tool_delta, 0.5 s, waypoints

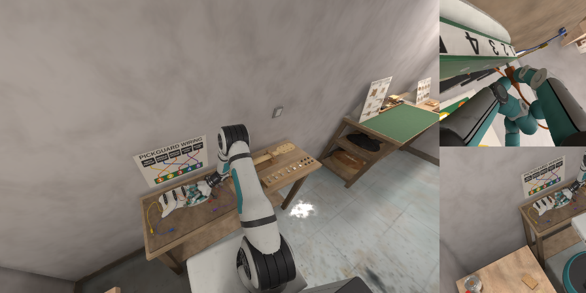R -178 836 450, -77 51 -39, -41 -86 -31, 38, tips 0 28 100, 10 1 148, 16 21 108, -16 22 108, -12 1 149. Base. Camera 1742, 0 67 75, 100 0 0

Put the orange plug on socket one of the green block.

R500499501500500500499t500500500i508496501m500500500r500500500l500499500 B500500500
